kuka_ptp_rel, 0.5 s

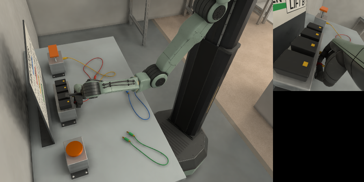R joints 17 30 75 -39 -96 102, 645 -311 38, 27 -14 -95, -50 -87 -2, 0, tips 18 43 128, 24 67 131, 8 54 76, -14 52 67. Torso joints 670. Base. Camera 996 446 1013, -50 -46 -74, -72 69 5

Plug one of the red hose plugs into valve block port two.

PTP_REL {A1 -0.17, A2 -2.28, A3 4.27, A4 -0.17, A5 -1.49, A6 -1.02}
SET_thumb({thumb_x -3.3, thumb_y -4.8, thumb_z 2.9})
SET_index({index_x -2.1, index_y 4.2, index_z 5.4})
